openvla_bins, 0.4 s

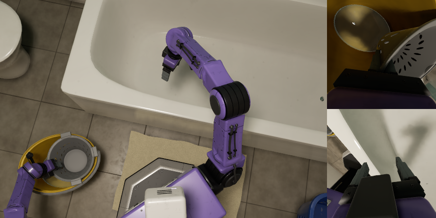R 30 -159 1254, -12 39 91, 50 -77 40, 80. L -523 282 1524, 26 4 96, 81 -55 -20, 13. Camera 1715, 1 -21 -98

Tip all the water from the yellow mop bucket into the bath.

117 131 107 128 126 127 217 147 109 53 128 127 125 0
